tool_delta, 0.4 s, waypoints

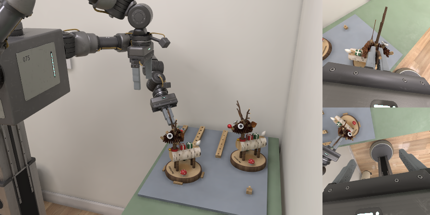R -66 308 983, 0 100 0, -27 0 -96, 110. L 32 552 1172, 31 63 -72, -95 12 -30, 6. Base. Camera 1662, -1 38 92, 100 2 0

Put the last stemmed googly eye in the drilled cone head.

R500500500 L500500501500499500529 B500500500
